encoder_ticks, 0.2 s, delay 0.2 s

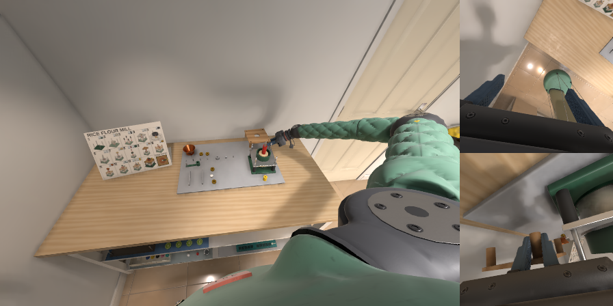R joints 61 75 -96 79 -23 37 -97, 743 -637 97, 49 60 -63, -78 63 0, 18. L joints -2 113 14 112 115 -92 25, 588 554 634, 0 0 -100, 0 -100 0, 110. Torso joints 909. Base. Head -26 45. Camera 134 -37 811, 63 -31 -71, -44 -90 0
2747,2905,960,2948,1790,2471,941,18,2026,3329,2206,3320,3358,1005,2336,110,909,0,0,2048,1750,2556

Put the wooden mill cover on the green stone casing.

2802,2977,966,3048,1708,2466,1052,0,2028,3328,2205,3321,3357,1004,2337,110,909,0,0,2048,1751,2556
